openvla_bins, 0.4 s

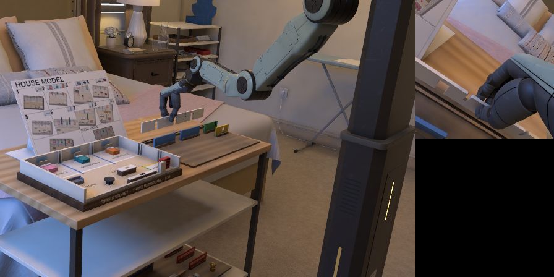R -155 -86 2099, -10 95 30, -80 -26 54, 0, tips 20 46 148, 31 65 150, 8 66 149, -13 51 68. Base. Camera 658, 10 -95 -30

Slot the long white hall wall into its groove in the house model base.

99 129 62 128 128 128 1 128 128 128 128 128 128 128 128 128 128 128 128 128 128 128
